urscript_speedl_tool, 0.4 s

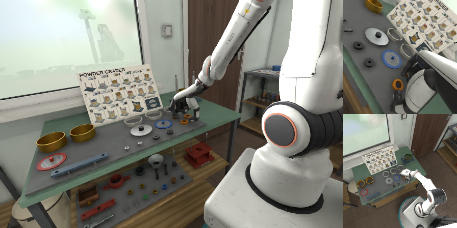R 46 365 693, 1 100 0, -84 1 54, 28, tips 23 32 154, 23 101 156, 9 62 105, -14 57 94, -30 55 85. Base. Camera 392, -2 43 90, 100 6 0

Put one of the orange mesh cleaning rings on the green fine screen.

speedl(in_tool([0.005, 0.003, 0.018, 0.00, 0.00, 0.02]), a=5)
rq_move(202)
set_thumb([0.000, 0.000, 0.000])
set_index([0.000, 0.000, 0.000])
set_middle([0.000, 0.000, 0.000])
set_ring([0.000, 0.000, 0.000])
set_little([0.000, 0.000, 0.000])
set_base([0.000, 0.000, 0.000])
